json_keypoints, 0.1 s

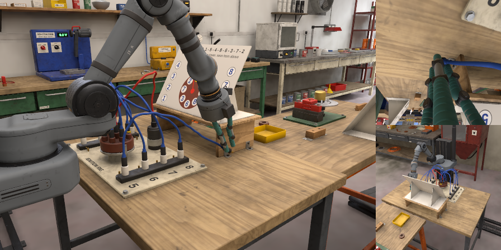R 655 -46 80, 42 6 -90, -78 52 -33, 19. Base. Camera -45 -748 446, 58 76 -29, 79 -61 -1
{"arm": {"points": [604.4, -53.0, 188.1, 670.6, -56.7, 86.1, 639.7, -36.0, 73.0]}, "base": [0.0, 0.0, 0.000]}

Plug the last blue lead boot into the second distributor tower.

{"arm": {"points": [597.3, -59.0, 201.1, 655.9, -57.5, 95.9, 640.3, -47.0, 89.2]}}
